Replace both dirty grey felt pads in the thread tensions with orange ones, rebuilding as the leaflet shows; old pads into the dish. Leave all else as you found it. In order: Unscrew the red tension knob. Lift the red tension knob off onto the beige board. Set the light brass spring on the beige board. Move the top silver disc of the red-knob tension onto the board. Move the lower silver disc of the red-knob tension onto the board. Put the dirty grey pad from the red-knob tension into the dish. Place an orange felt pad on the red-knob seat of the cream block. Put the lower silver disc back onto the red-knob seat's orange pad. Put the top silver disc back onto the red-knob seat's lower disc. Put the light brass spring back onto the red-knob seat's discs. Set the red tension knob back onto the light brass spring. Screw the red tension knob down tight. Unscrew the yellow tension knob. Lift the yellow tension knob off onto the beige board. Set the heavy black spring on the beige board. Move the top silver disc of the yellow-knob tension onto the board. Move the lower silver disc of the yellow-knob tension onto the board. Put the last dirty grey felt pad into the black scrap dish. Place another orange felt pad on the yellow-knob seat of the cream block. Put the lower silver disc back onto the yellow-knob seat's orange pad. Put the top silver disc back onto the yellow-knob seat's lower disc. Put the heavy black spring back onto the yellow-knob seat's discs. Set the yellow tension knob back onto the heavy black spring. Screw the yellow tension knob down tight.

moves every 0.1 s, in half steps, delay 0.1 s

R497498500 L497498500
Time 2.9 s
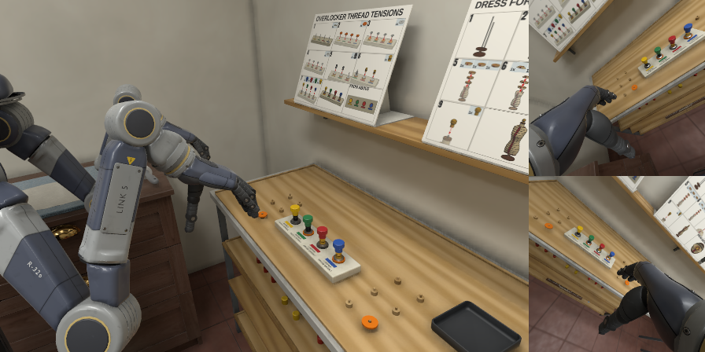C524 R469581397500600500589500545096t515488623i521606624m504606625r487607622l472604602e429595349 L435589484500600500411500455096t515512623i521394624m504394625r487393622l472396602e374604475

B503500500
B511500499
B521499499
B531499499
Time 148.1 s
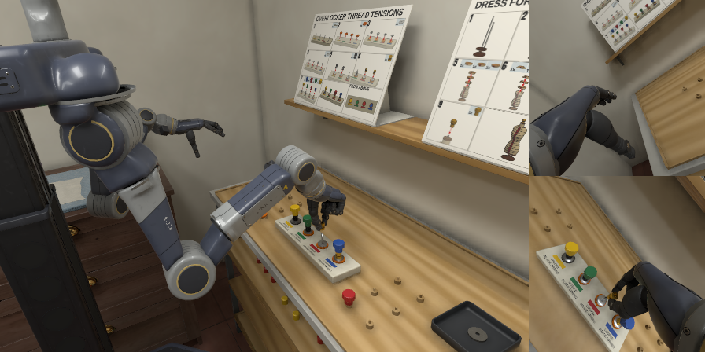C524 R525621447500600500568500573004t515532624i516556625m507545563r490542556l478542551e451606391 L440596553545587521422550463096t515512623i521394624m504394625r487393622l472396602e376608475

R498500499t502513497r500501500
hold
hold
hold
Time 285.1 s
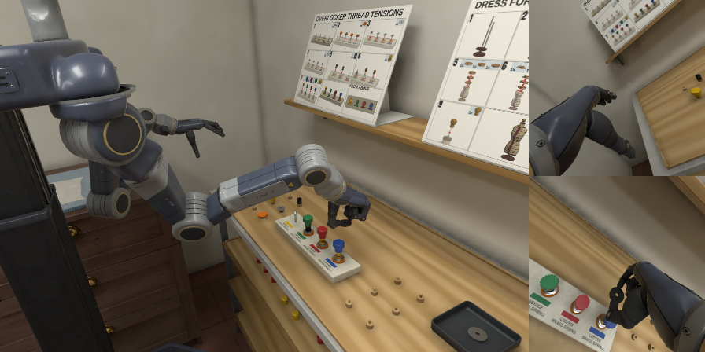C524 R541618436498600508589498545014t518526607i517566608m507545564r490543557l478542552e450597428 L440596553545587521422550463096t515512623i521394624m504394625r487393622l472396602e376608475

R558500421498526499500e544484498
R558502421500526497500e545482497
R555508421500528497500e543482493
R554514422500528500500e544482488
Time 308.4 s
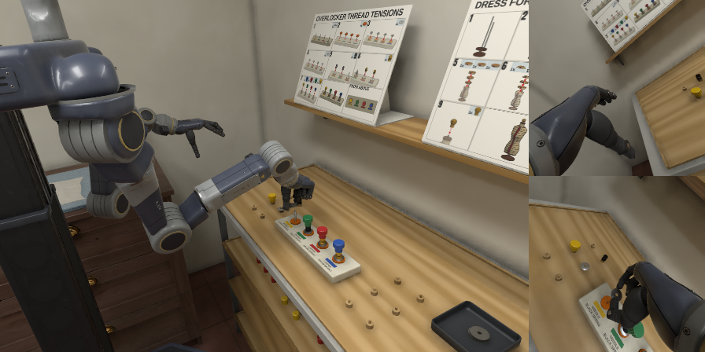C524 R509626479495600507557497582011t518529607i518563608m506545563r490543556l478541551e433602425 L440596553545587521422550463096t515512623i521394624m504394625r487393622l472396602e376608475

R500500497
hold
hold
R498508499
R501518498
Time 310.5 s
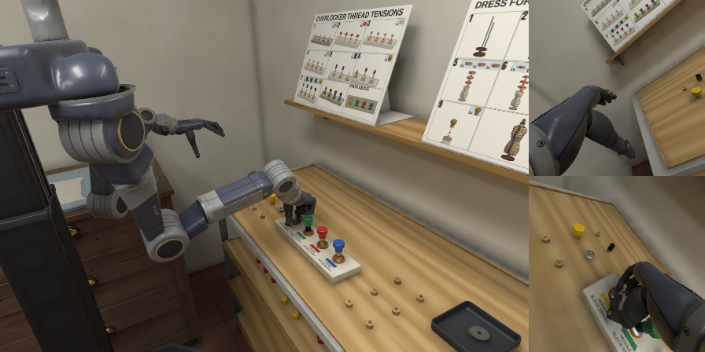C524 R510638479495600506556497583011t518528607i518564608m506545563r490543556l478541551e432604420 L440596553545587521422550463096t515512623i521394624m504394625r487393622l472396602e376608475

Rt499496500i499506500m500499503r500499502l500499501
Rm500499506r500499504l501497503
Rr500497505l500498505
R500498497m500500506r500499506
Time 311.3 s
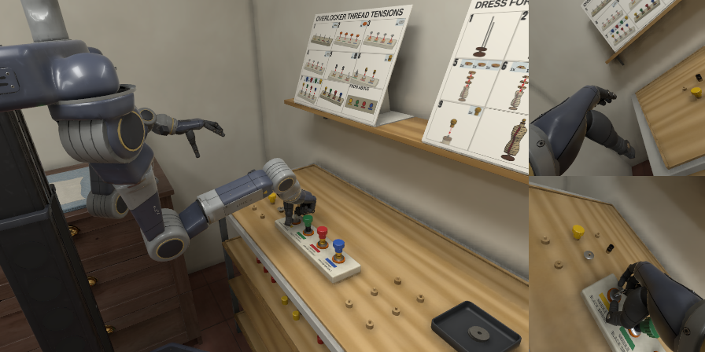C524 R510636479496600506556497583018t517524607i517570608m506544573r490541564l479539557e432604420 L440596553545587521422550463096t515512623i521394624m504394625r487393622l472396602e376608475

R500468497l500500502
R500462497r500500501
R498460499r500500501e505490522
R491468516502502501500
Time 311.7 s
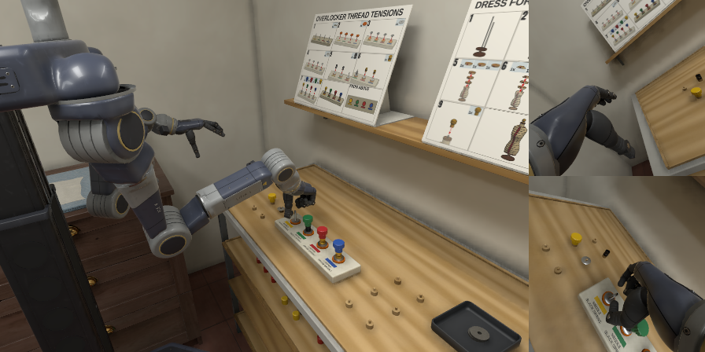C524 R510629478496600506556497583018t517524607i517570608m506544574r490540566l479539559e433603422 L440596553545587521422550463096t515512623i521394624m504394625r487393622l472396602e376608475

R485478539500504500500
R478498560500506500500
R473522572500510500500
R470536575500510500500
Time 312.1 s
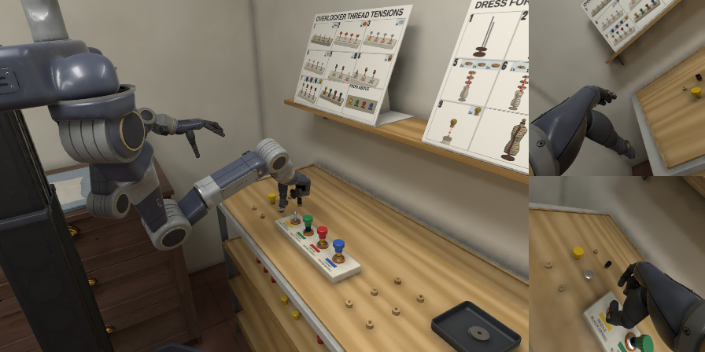C524 R506627489495600507560497580018t517524607i517570608m506544574r490540566l479539559e432601427 L440596553545587521422550463096t515512623i521394624m504394625r487393622l472396602e376608475

R470540572500510500500
R476536559501510498500
R483528541501510498500
R490520523e491494511
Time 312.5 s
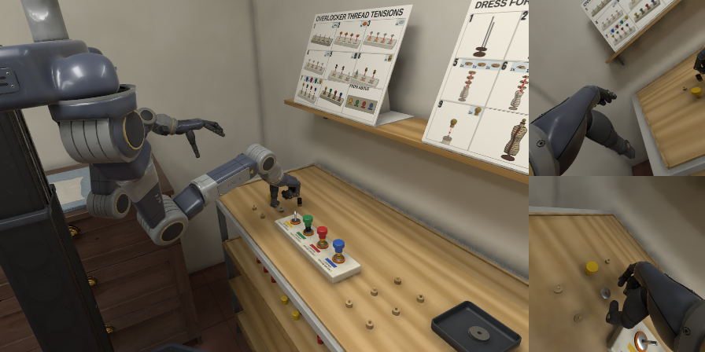C524 R500636504496600507566498575018t517524607i517570608m506544574r490540566l479539559e429599430 L440596553545587521422550463096t515512623i521394624m504394625r487393622l472396602e376608475

R495510509501504498500
R497504500
hold
hold
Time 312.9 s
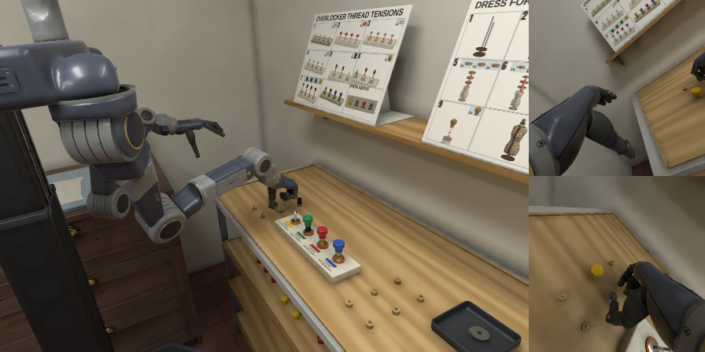C524 R500637506497600507568497573018t517524607i517570608m506544574r490540566l479539559e428599431 L440596553545587521422550463096t515512623i521394624m504394625r487393622l472396602e376608475

hold
hold
R498506499
R498516499
R498520499
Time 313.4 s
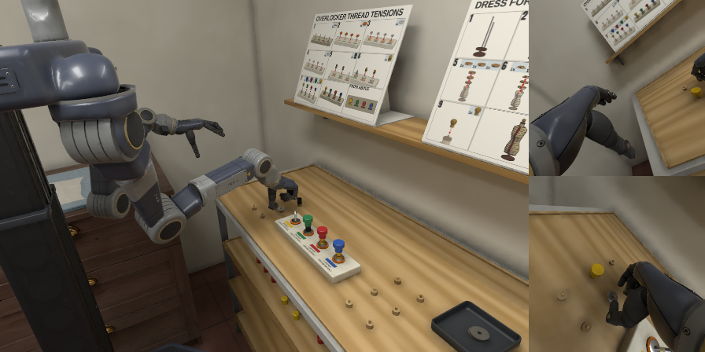C524 R500639506497600507568497574018t517524607i517570608m506544574r490540566l479539559e428599431 L440596553545587521422550463096t515512623i521394624m504394625r487393622l472396602e376608475

R500520497
R500514497
R498506499
R498502499
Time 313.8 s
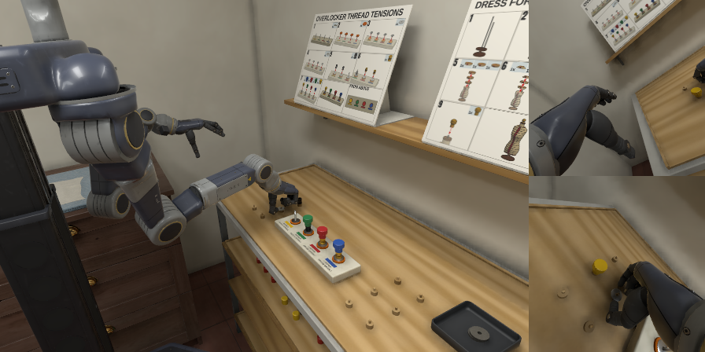C524 R500643506497600507568497573018t517524607i517570608m506544574r490540566l479539559e428599430 L440596553545587521422550463096t515512623i521394624m504394625r487393622l472396602e376608475

hold
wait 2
Rt501505500i501494500
R500496497
Ri501494500
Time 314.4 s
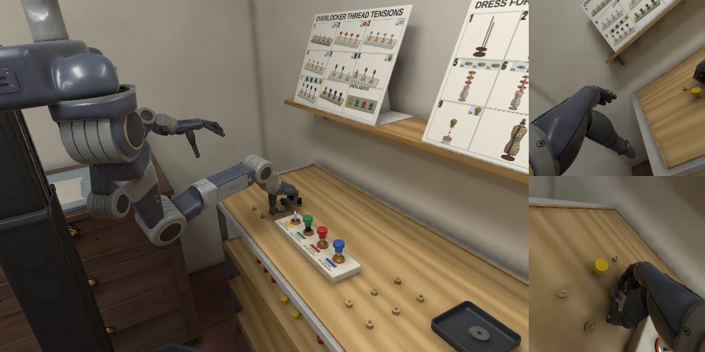C524 R500643506497600507568497573017t517525607i517569608m506544574r490540566l479539559e428600430 L440596553545587521422550463096t515512623i521394624m504394625r487393622l472396602e376608475

Ri501494499
R498498499i501495500
Rt499499499i500498499
Rt500503497i501495497m500500498r500500498l500500499
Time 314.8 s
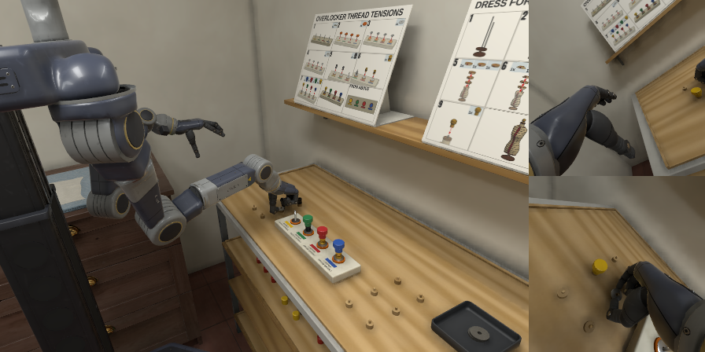C524 R500642506497600507568497573011t518528607i518563609m506544574r490540566l479539559e428599430 L440596553545587521422550463096t515512623i521394624m504394625r487393622l472396602e376608475

Rt500507496i501492495m500500497r500500497l501500497
Rt501508496m500500497
Rt501509496i502489495m500500497r500500497l501501497
Rt500509496m500500497r500500497l501501498
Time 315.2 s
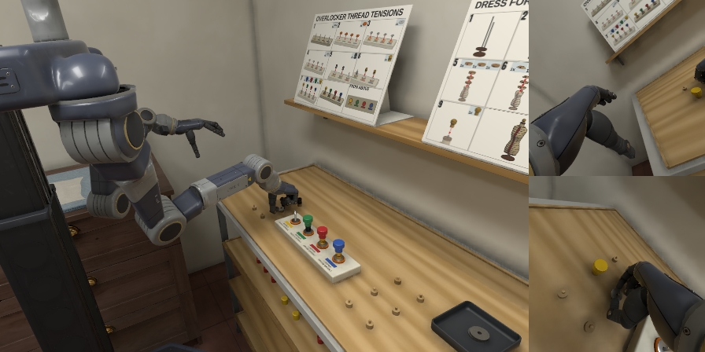C524 R500642506497600507568497573010t518529606i518563608m507544571r490540563l479539557e428600430 L440596553545587521422550463096t515512623i521394624m504394625r487393622l472396602e376608475

Rm500500497l500501498
Rm500500497r500500497l500500498
hold
Rm500500497r500501497l500501498
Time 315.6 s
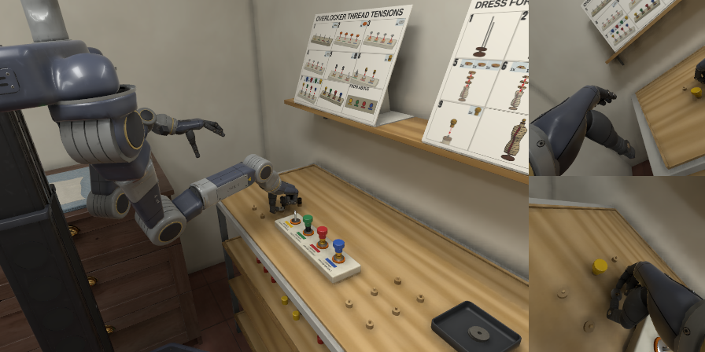C524 R500642506497600507568497573010t518529607i518563609m507544567r490540560l479540554e428600430 L440596553545587521422550463096t515512623i521394624m504394625r487393622l472396602e376608475

R498498499
R498492499i501488494m500500497r500501498l500501498
R498484499
R498474499m500501498r499501498l500501499
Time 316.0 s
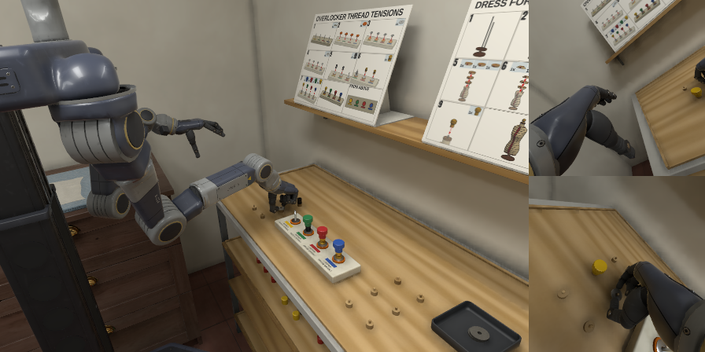C524 R500641506497600507568497573010t518529607i518563609m507544564r490541557l479541552e428599430 L440596553545587521422550463096t515512623i521394624m504394625r487393622l472396602e376608475

R503466487500498500500
R512462468500496500500
R519460448499494502500
R522456432499492502500
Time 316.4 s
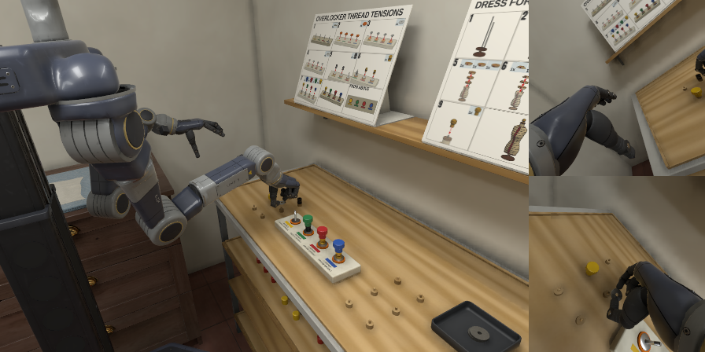C524 R502633500496600507566497575010t518529607i518563609m507545562r490542556l478542551e429600429 L440596553545587521422550463096t515512623i521394624m504394625r487393622l472396602e376608475

R526458424502490501500e510506488
R528462421502490501500e513504490
R524474429500490500500e515504492
R519490445500490500500
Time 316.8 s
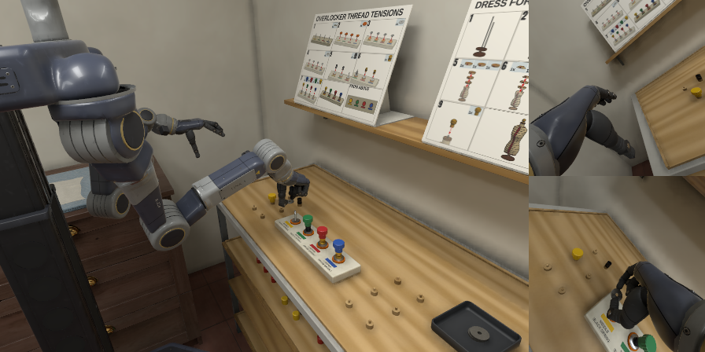C524 R508625484496600507560497580010t518529607i518563609m507545562r490542556l478542551e432601426 L440596553545587521422550463096t515512623i521394624m504394625r487393622l472396602e376608475

R513502464500492500500
R506506481
R502504491
R500500497499500502500
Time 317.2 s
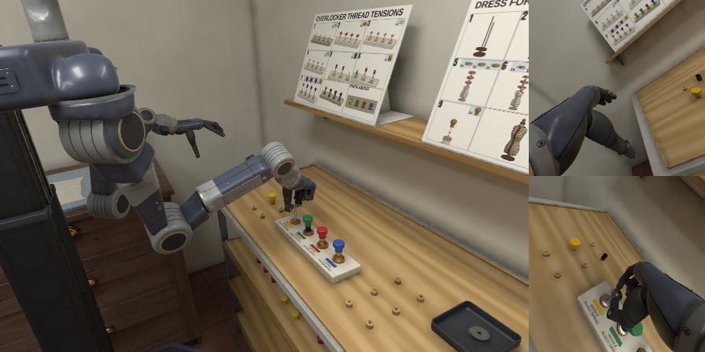C524 R510626479495600507557497582010t518529607i518563609m507545562r490542556l478542551e433602425 L440596553545587521422550463096t515512623i521394624m504394625r487393622l472396602e376608476

hold
hold
hold
R498508499
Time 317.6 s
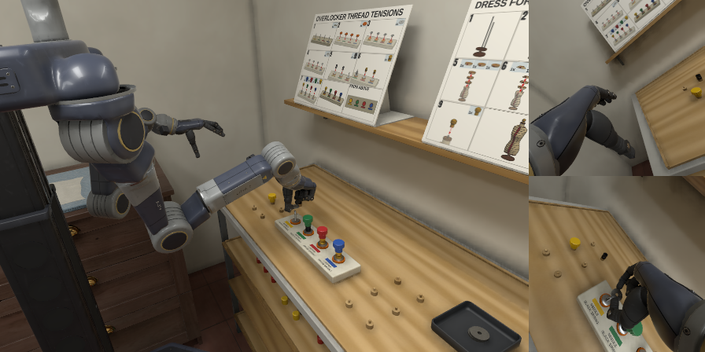C524 R510626479495600506557498582010t518529607i518563609m507545562r490542556l478542551e433602425 L440596553545587521422550463096t515512623i521394624m504394625r487393622l472396602e376608475

R498516499
R498518499
R498518499501500498500
R500522497
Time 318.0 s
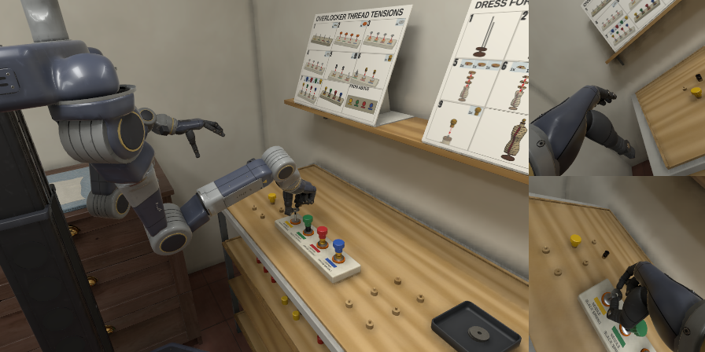C524 R510629479495600507557498582010t518529607i518563609m507545562r490542556l478542551e433602424 L440596553545587521422550463096t515512623i521394624m504394625r487393622l472396602e376608475

R500524497
R498526499
R498526499
R498518499
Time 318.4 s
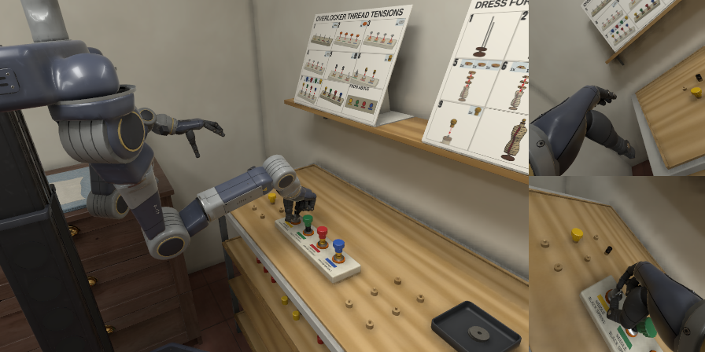C524 R510636479495600507557497582010t518529607i518563609m507545562r490542556l478542551e432604421 L440596553545587521422550463096t515512623i521394624m504394625r487393622l472396602e376608475

R500510497
R498504499
hold
hold
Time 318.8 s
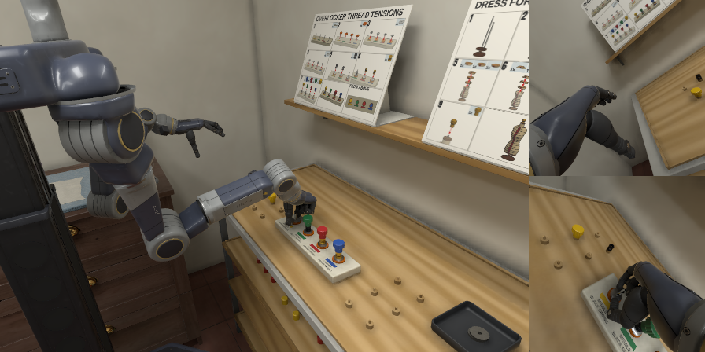C524 R510637479495600507557497582010t518529607i518563609m507545562r490542556l478542551e432604420 L440596553545587521422550463096t515512623i521394624m504394625r487393622l472396602e376608476

R498500499492500493500t500506497i502491496r500501500
R497498500486498488500t500502499i501497499
Rt500499500i500501500r500499500
R498498499497500497500t499497500i499502500r500499500
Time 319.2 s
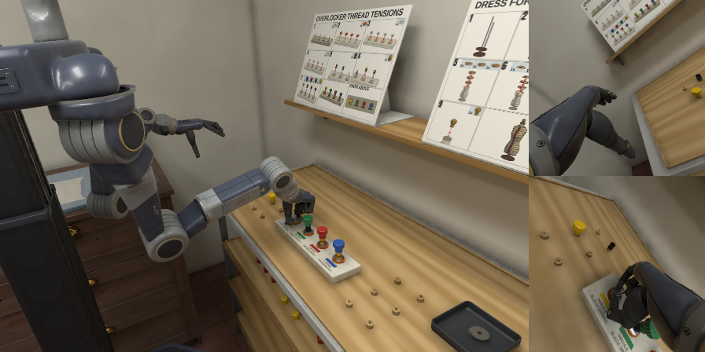C524 R510637479500600501556499583010t518529607i518563609m507545562r490543556l478542551e431604420 L440596553545587521422550463096t515512623i521394624m504394625r487393622l472396602e376608475

Rt499496501i499504500
R497498500500500500500t499496500i499505500
Rt500498500
hold
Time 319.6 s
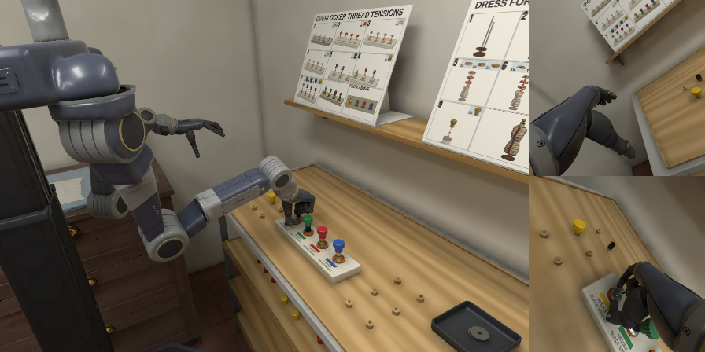C524 R510637478500600500556500583018t517524607i517568609m507545562r490542556l478542551e431604420 L440596553545587521422550463096t515512623i521394624m504394625r487393622l472396602e376608476

hold
hold
R498500499500498500500
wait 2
R497496500
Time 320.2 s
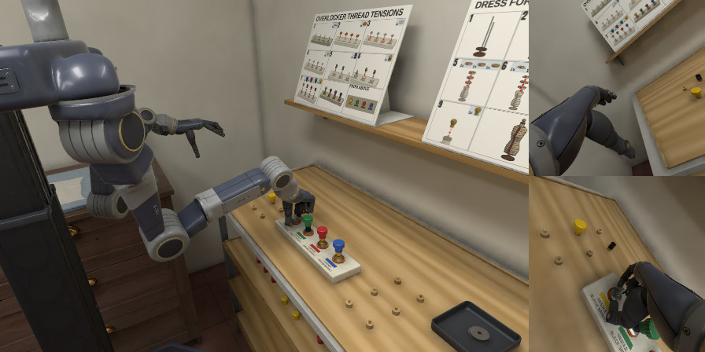C524 R510637478500600500556500583018t517524607i517569609m507545562r490542556l478542551e432604420 L440596553545587521422550463096t515512623i521394624m504394625r487393622l472396602e376608475

R497492500
R498480499
R498470499
R500456497m500499504r500500503l500498502
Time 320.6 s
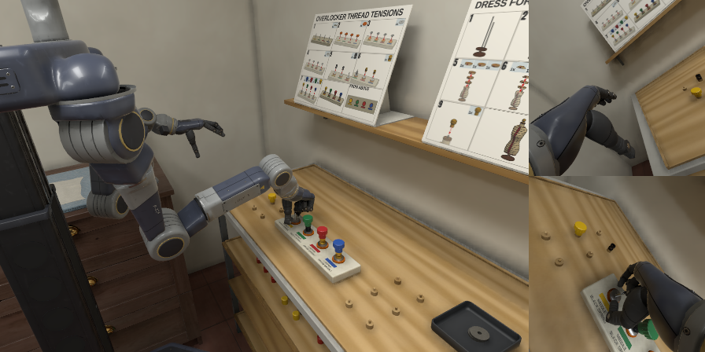C524 R510635479500600500555500583018t517524607i517569609m507545562r490542556l478542551e432604421 L440596553545587521422550463096t515512623i521394624m504394625r487393622l472396602e376608475

R501446498t500501499i500500499m500498507r500499504l500499503e505486528
R504444511500504500500m500498508r500499507l501498506
R504452530500506500500m500499507l500500504
R508472555500506500500m500500505r500500504l500500502
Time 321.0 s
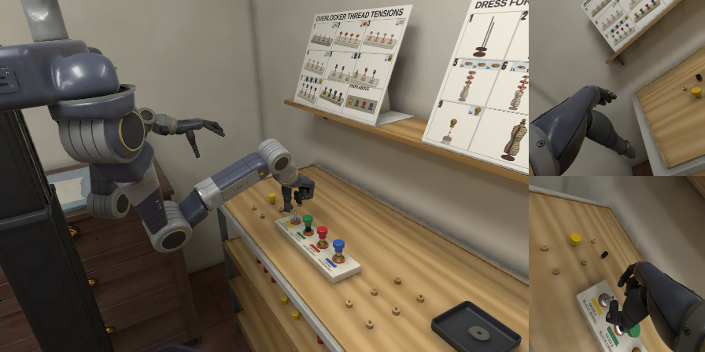C524 R510623481500600500557500582016t517525606i517569608m507543570r490541562l478540556e433600428 L440596553545587521422550463096t515512623i521394624m504394625r487393622l472396602e376608475

R513496577500508500500r500500502l500500502
R515516587500508500500r500500502
R513528586500508500500
R512536581501508498500l500500501
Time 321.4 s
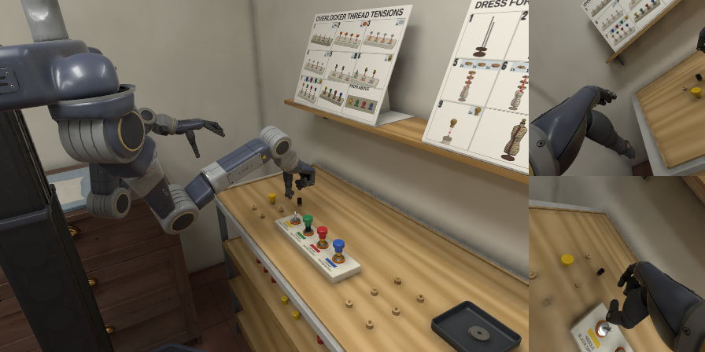C524 R513623496499600500561500579016t517525606i517569608m507543574r490540565l478540558e436595436 L440596553545587521422550463096t515512623i521394624m504394625r487393622l472396602e376608475

R513538574501508498500
R509538550501508498500
R503536527503508497500
R501524508l501499501
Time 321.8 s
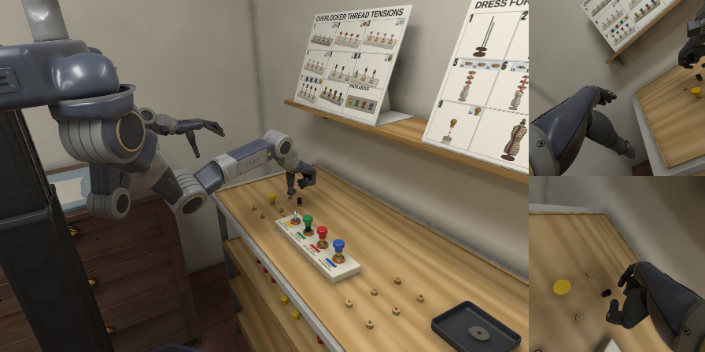C524 R516632512499600499566501575016t517525606i517569608m507543574r490541566l478540559e441589442 L440596553545587521422550463096t515512623i521394624m504394625r487393622l472396602e376608475

R500512500501502498500
R500504497
R498502499
R498500499
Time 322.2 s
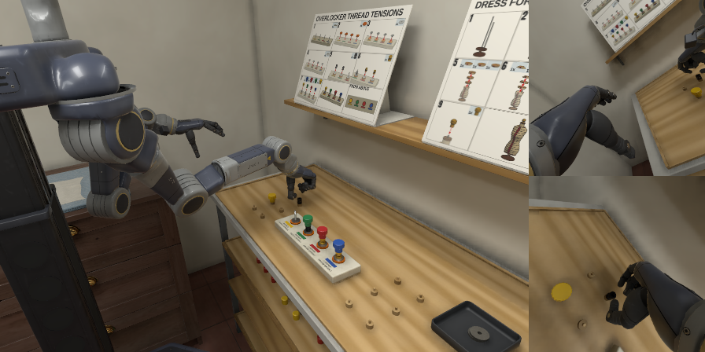C524 R516635513500600500567500574016t517525606i517569608m507543574r490540566l479539560e441589442 L440596553545587521422550463096t515512623i521394624m504394625r487393622l472396602e376608475

hold
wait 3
Rt500498505i499504506
Rt501488514i498515515
Rt500475517i498528516
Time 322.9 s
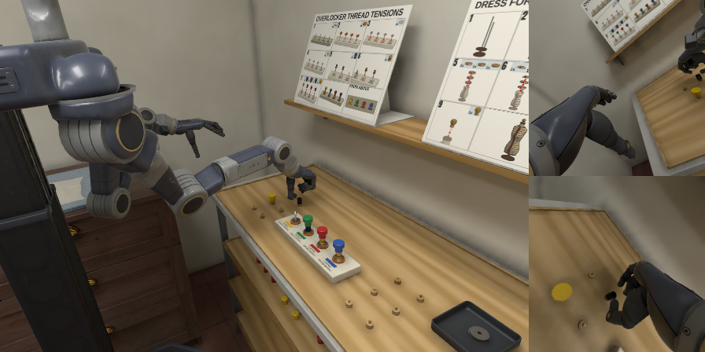C524 R516635513500600500567500574017t517525607i517570609m507543574r490540566l479539560e441589442 L440596553545587521422550463096t515512623i521394624m504394625r487393622l472396602e376608475

Rt498469512i499531509
Rt499474503
Rt498486499i501509499
Rt499494499
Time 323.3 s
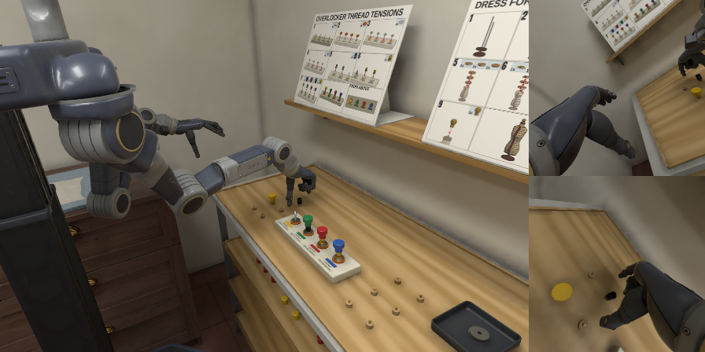C524 R516635513500600500567500574065t516494624i515604624m507543574r490540566l479539560e441589442 L440596553545587521422550463096t515512623i521394624m504394625r487393622l472396602e376608475

hold
hold
Rt500513502i500493502
R501500498t500516502i500488502
R501504498t500514500i500488501
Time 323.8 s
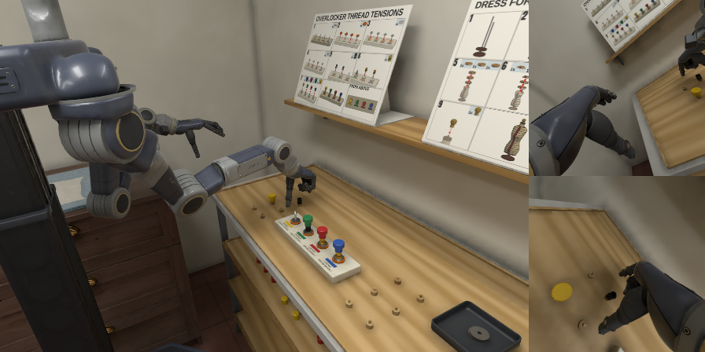C524 R516635513500600500567500574063t515494625i515602625m507543574r490540566l479539560e441589442 L440596553545587521422550463096t515512623i521394624m504394625r487393622l472396602e376608475

R498506499t500509499i500488500
R498506499t500510500i500489500
R498506499t500513500i500488500
R500504497t500513500i500488500
